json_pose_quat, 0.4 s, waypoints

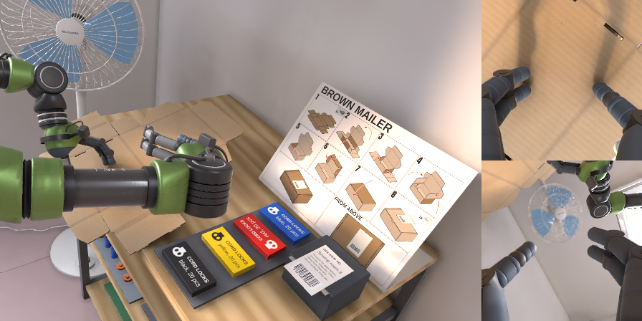R 541 -140 998, 4 99 -17, -95 9 31, 59, tips 0 -39 145, 12 38 146, -12 38 146. L 486 58 804, 50 -37 -78, -82 -50 -29, 72, tips 0 45 145, 12 -44 147, -12 -44 146. Base. Camera 146 -711 1433, 61 57 -56, 74 -65 15
{"right": {"position": [0.541, -0.140, 0.998], "rotation": [0.388, -0.437, 0.627, 0.515], "gripper": 0.059, "thumb": [0.000, -0.039, 0.145], "index": [0.012, 0.038, 0.146], "middle": [-0.012, 0.038, 0.146]}, "left": {"position": [0.486, 0.058, 0.804], "rotation": [0.024, 0.801, -0.500, 0.327], "gripper": 0.072, "thumb": [0.000, 0.045, 0.145], "index": [0.012, -0.044, 0.147], "middle": [-0.012, -0.044, 0.146]}, "base": [0.000, 0.000, 0.000]}

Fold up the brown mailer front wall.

{"right": {"position": [0.543, -0.141, 0.998], "rotation": [0.389, -0.435, 0.626, 0.517], "gripper": 0.060, "index": [0.012, 0.036, 0.147], "middle": [-0.012, 0.037, 0.146]}, "left": {"position": [0.475, 0.058, 0.806], "rotation": [-0.085, 0.693, -0.481, 0.530], "gripper": 0.071, "thumb": [0.000, 0.046, 0.146], "index": [0.012, -0.043, 0.147]}}
